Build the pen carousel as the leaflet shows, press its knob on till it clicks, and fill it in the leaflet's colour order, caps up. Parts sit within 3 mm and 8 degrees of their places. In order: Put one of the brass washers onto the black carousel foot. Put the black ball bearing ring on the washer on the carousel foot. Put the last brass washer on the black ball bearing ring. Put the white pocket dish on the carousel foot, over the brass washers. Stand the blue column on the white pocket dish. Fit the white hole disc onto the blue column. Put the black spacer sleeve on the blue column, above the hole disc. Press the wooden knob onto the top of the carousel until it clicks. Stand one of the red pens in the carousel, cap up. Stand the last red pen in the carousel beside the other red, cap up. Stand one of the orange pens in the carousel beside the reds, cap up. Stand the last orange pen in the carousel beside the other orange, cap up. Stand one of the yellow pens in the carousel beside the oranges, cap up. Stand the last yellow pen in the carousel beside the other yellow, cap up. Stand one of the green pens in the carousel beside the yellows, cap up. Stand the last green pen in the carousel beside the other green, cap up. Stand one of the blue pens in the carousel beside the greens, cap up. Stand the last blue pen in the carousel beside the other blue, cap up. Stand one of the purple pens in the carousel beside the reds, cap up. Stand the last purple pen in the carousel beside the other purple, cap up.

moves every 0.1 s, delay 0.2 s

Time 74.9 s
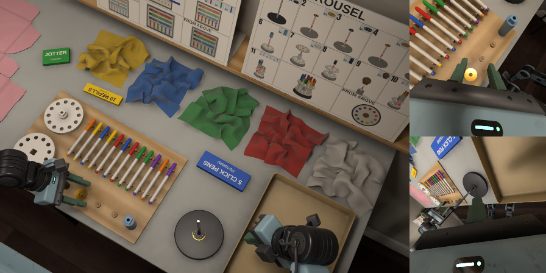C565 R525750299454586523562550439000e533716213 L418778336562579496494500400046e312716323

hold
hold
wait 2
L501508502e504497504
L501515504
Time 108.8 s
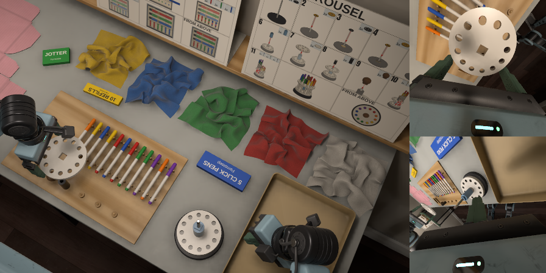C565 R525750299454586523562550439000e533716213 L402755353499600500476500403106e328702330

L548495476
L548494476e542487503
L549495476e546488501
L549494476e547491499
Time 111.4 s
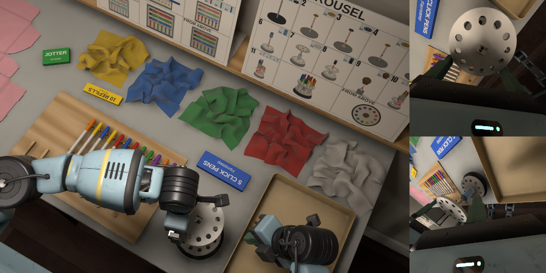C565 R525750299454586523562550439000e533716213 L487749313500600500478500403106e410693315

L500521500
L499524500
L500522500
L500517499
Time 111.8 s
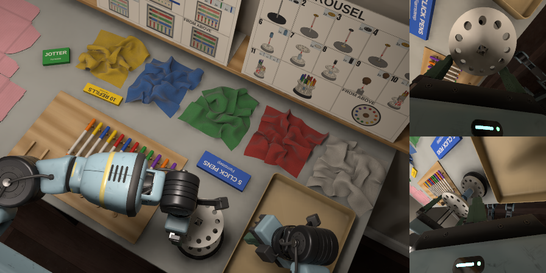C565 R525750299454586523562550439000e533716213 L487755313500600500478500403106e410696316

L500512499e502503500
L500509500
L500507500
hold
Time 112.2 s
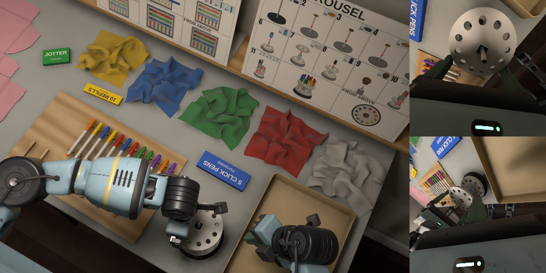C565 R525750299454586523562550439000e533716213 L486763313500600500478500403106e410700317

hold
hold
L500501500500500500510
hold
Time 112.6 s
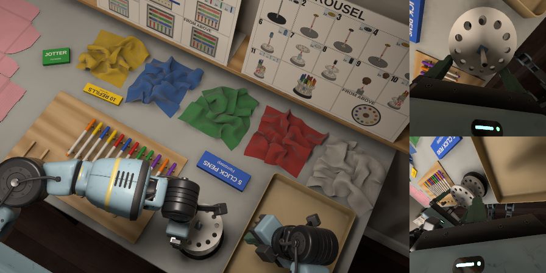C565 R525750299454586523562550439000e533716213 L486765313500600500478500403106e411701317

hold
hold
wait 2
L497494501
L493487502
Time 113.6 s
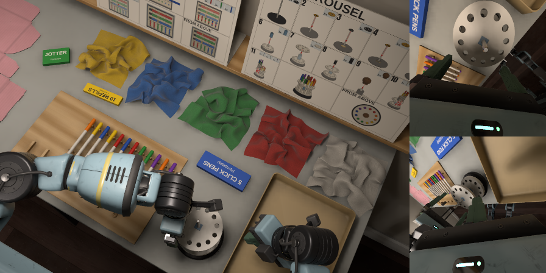C565 R525750299454586523562550439000e533716213 L483758314500600500478501403110e407698319

L473481510499497495460
L463498514498496492460
L457509518498495490460
L454513518498495489462e435507523
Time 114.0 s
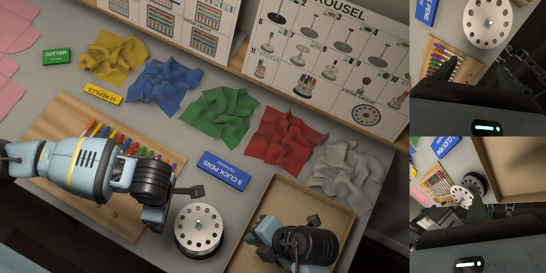C565 R525750299454586523561550439000e533716213 L473747317506600500480501402082e397690323

L453514517498495489500e432508517
L453514518498494489500
L453514518498494490500
L452516518498495490500
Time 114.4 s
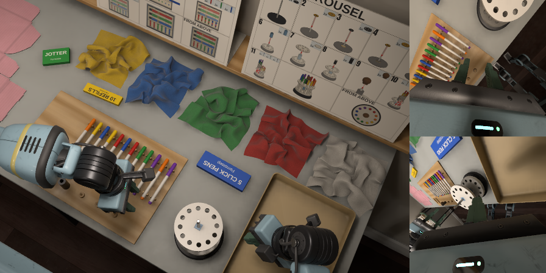C565 R525750299454586523562550439000e533716213 L453752325523597498488501401037e369693333

L453515518499495489500e432524494
L453515519499495489500e433524487
L453514519499494489500e436524480
L453515518499494489500e439526474
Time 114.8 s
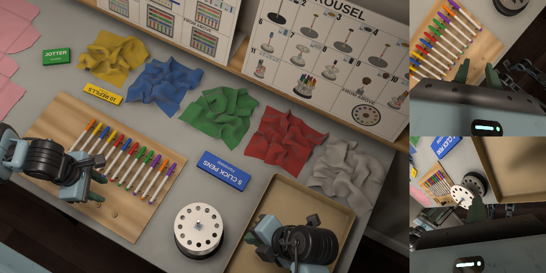C565 R525750299454586523562550439000e533716213 L433759333539592499497501400037e339703333

L454515518500495489500
L456516517501495489500
L465521514501495490500
L477523509500496492500
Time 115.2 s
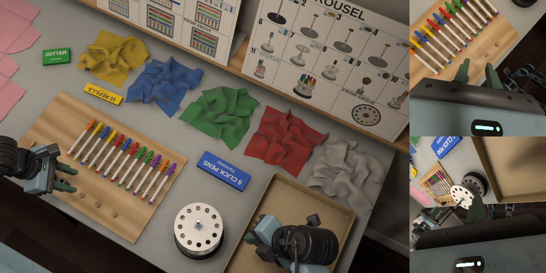C565 R525750299454586523562550439000e533716213 L412766341554584503505500400037e311714322

L489516505500498496500
hold
hold
L500500500
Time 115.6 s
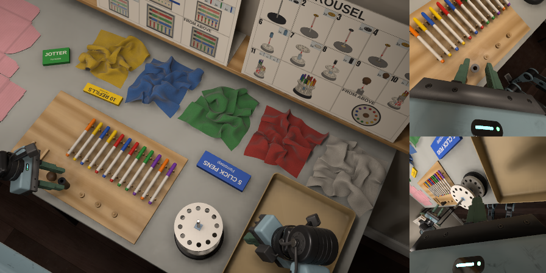C565 R525750299454586523562550439000e533716213 L403773344561579506510500400037e299720312

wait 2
L500508501
L500515502
L500515501
L500511500
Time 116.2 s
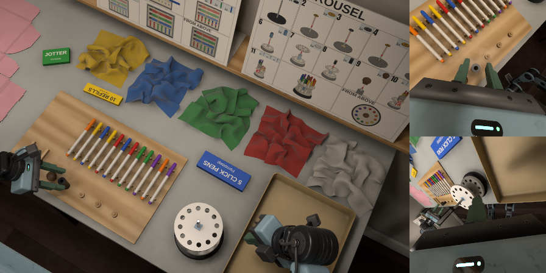C565 R525750299454586523562550439000e533716213 L403776345561579506510500400037e299720313

L500506500
hold
hold
L500500500500500500475
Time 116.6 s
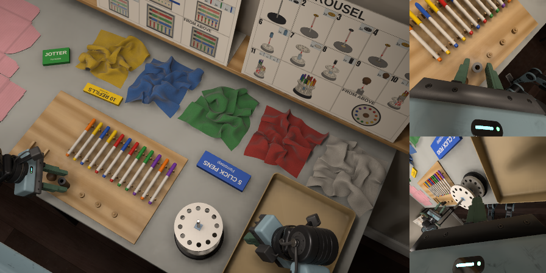C565 R525750299454586523562550439000e533716213 L403780345561579506510501400037e300720313

hold
hold
hold
hold
hold
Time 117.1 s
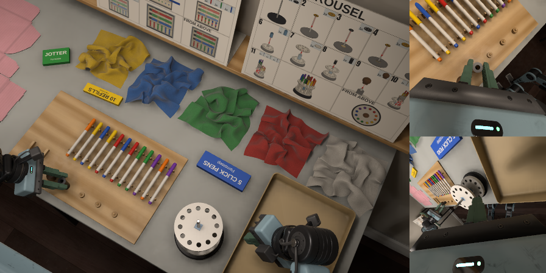C565 R525750299454586523562550439000e533716213 L403780345561579506510501400022e300720313

L500493500
L501486500
L509480497
L519476493
L533476488
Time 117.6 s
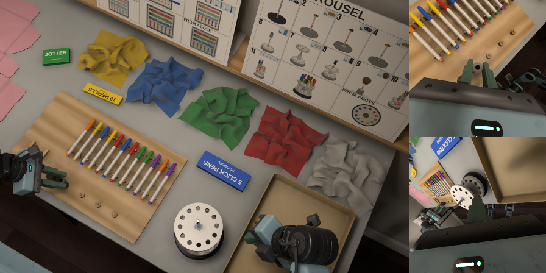C565 R525750299454586523562550439000e533716213 L403777345561579506510500400022e300720313

Re500501500 L543479484e531485525
L547480483e538481527
L547479483e540480525
L547479482
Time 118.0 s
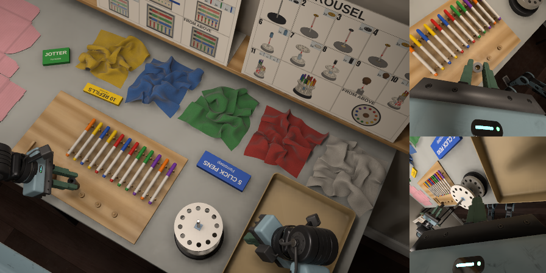C565 R525750299454586523562550439000e533716213 L416767340561579506510500400022e308716321

L547479482
L547480482
L547480483e549479512
L547479482
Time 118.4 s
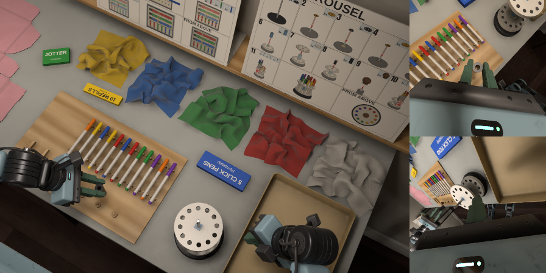C565 R525750299454586523562550439000e533716213 L437758333561579506510500400021e327708331

L547479482
L547479483
L547480483e550484498
L548480482e550482494
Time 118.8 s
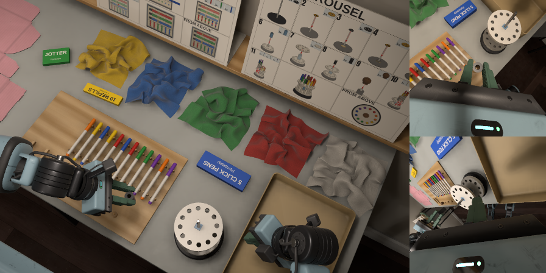C565 R525750299454586523562550439000e533716213 L458748325561579506510500400021e349699335

L548480482
L547486482
L546492483
L539499486e540497487
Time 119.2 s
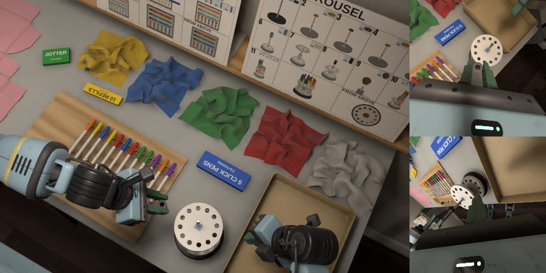C565 R525750299454586523562550439000e533716213 L479740317561579506510500400021e371693332

L529502489
L515502495
L504501499
hold
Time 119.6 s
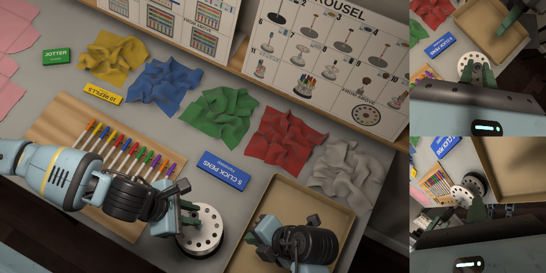C565 R525750299454586523562550439000e533716213 L496738311561579506510500400021e389691327

hold
hold
hold
hold
L500502501
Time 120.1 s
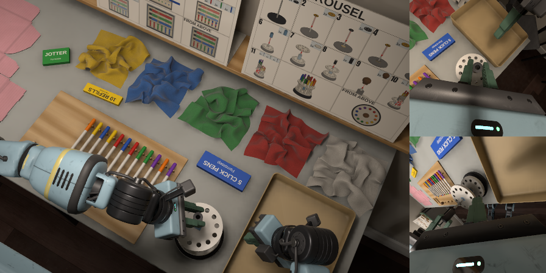C565 R525750299454586523562550439000e533716213 L497738311561579506510500400021e390692327

L501504503
hold
L500502501
L500503500
L500506500
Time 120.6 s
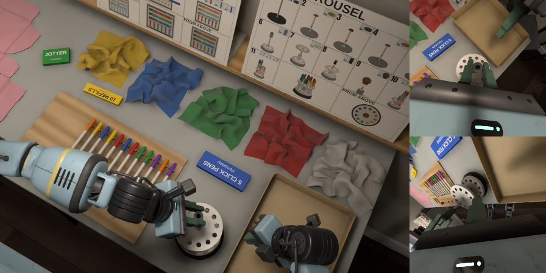C565 R525750299454586523562550439000e533716213 L497739312561579506510500400021e390693327

L500507499
L500506499
L500503500
hold
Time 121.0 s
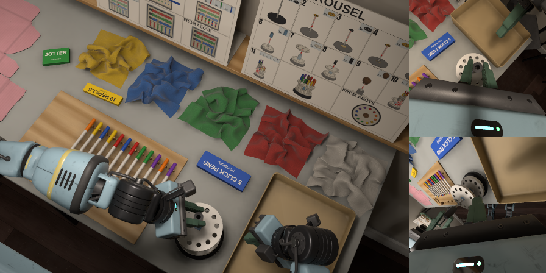C565 R525750299454586523562550439000e533716213 L497741312561579506510500400021e390694328

hold
L500508500
L500517500
L500523500e501508502
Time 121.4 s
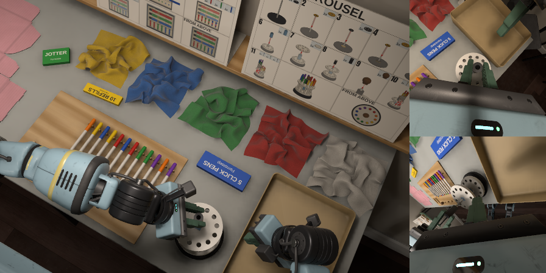C565 R525750299454586523562550439000e533716213 L497742312561579506510500400021e390694328

L500522499e502506501
L500517499
L500511500
L500507500
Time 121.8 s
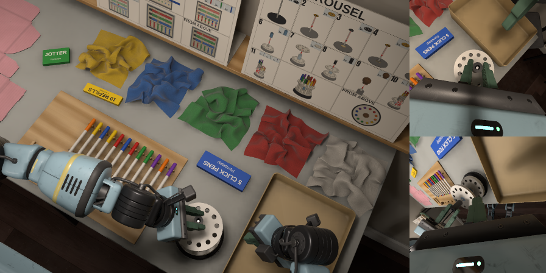C565 R525750299454586523562550439000e533716213 L497751312561579506510500400021e391697328

hold
hold
L500500500500500500511
hold
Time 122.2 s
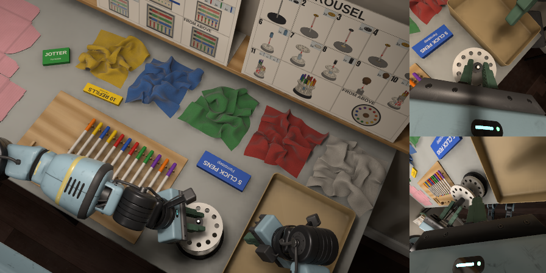C565 R525750299454586523562550439000e533716213 L497754312561579506510500400021e391698329

hold
hold
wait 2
L497494500
L493488499
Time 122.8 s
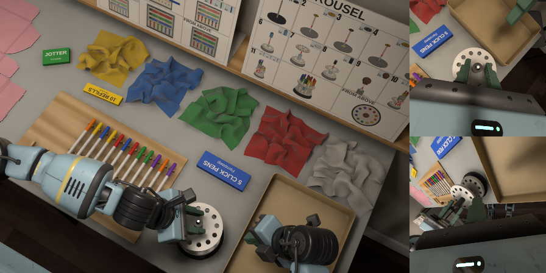C565 R525750299454586523562550439000e533716213 L497754312561579506510500400032e391698329

L486480500
L480477501500500500510
L472482505
L465494511e465495508
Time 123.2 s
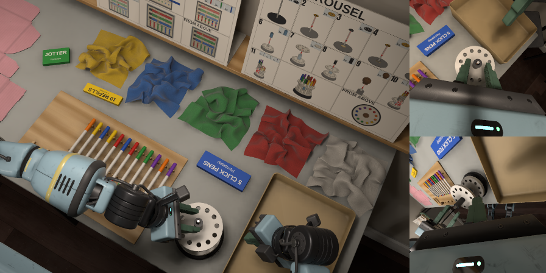C565 R525750299454586523561550439000e533716213 L493747312561579506510500400032e388696329

L458505516e459501509
L454512519e452508510
L452514520e449512508
L451515520e449513504
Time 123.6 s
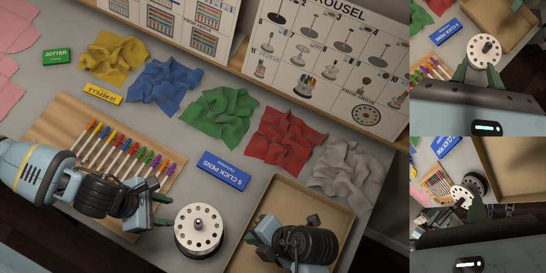C565 R525750299454586523561550439000e533716213 L477746316561579506510500400042e372694333

L451515520e447516501
L452515520e448516497
L452515520e449517493
L452515520e449516489
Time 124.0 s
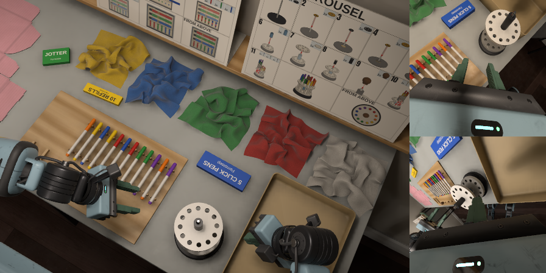C565 R525750299454586523561550439000e533716213 L455752325562578506510500400042e349700335

L452516520
L452515520
L452515520
L452514520
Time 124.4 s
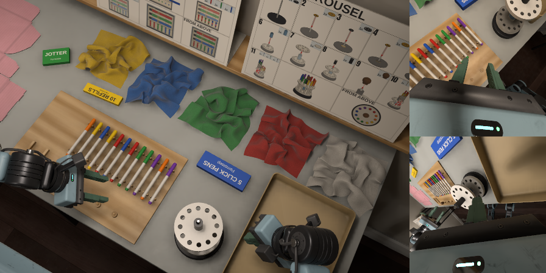C565 R525750299454586523562550439000e533716213 L434759334562579506510500400042e327707330

L452515520
L452515520
L453515520
L455517520
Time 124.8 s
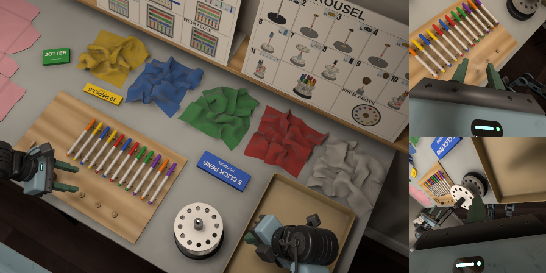C565 R525750299454586523561550439000e533716213 L413766342562578506510500400042e307716320

L464522515
L476524510
L488516506
hold
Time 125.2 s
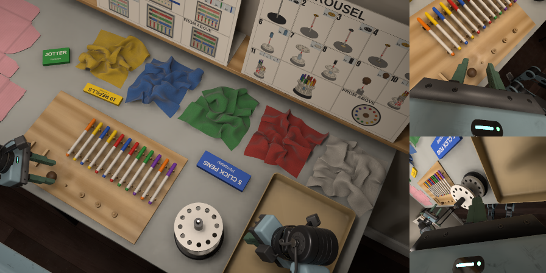C565 R525750299454586523562550439000e533716213 L395774350562579506510500400042e296721309

L500500500
hold
L500500500
hold
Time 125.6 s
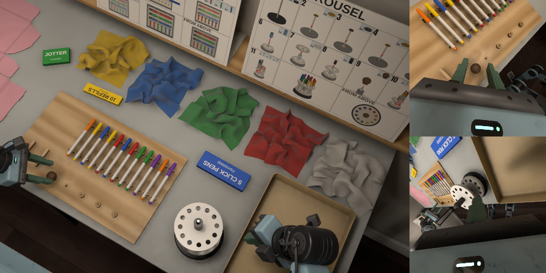C565 R525750299454586523562550439000e533716213 L393777350561579507510501400042e295721308

hold
L499509500
L497517500
L497517500
L499513499
L500507499
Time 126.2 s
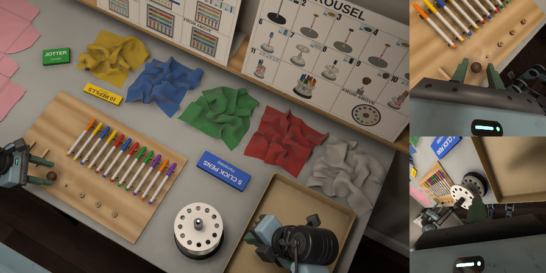C565 R525750299454586523562550439000e533716213 L393781351561579507510501401042e295721308

hold
hold
L500500500499500500473
hold
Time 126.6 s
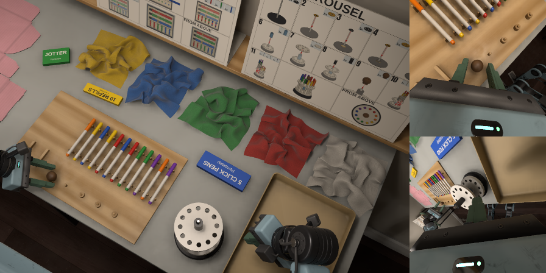C565 R525750299454586523562550439000e533716213 L392784350561579507510501400042e295722308

L500500501500500500500
hold
hold
hold
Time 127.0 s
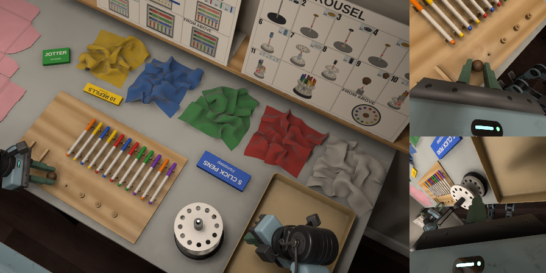C565 R525750299454586523562550439000e533716213 L392784350561579506510500400026e295722308

L500494500
L502487499
L509480496
L519477493
L532478488
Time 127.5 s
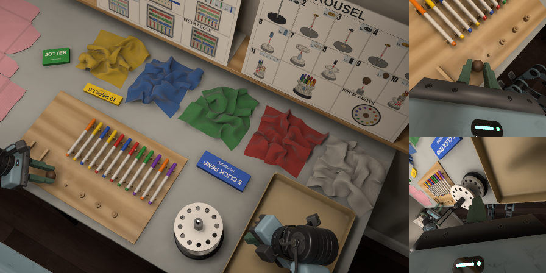C565 R525750299454586523562550439000e533716213 L393781350561579506510500401026e295721308

L543481483
Re500501500 L547482482e530487528
L548482482e534484529
L547481482e537483526
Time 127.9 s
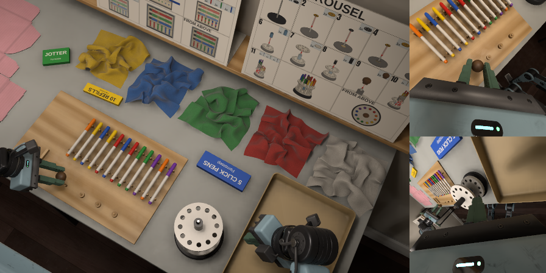C565 R525750299454586523562550439000e533716213 L406772345561579506510500400026e301719314

L547483481e541483525
L547482482e545482523
L548482482e546482520
L548483482e549479516
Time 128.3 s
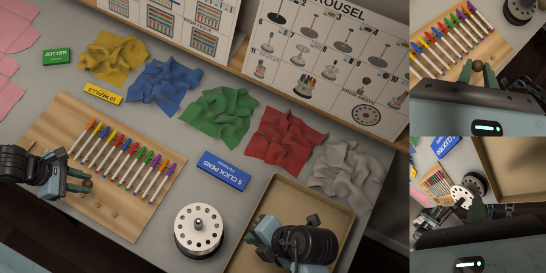C565 R525750299454586523562550439000e533717213 L427764338561579506510500400026e317712326

L547483482e549480512
L547480482501499499500e549483509
L547482481e549485506
L548483482e551484502
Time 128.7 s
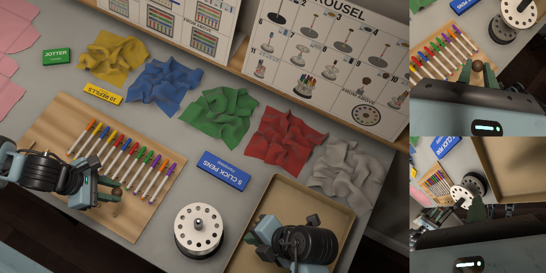C565 R525750299454586523562550439000e533717213 L448756330561579506510500400026e338703333

L547483482e551485498
L547481482500500500500e549487495
L547483482e549487491
L548487482
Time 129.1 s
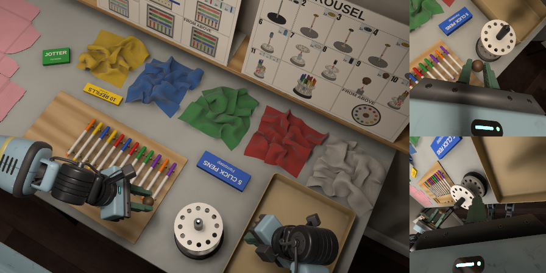C565 R525750299454586523562550439000e533716213 L469748322561579507511500401026e361696335

L547493482
L539500485
L528503489
L514503495
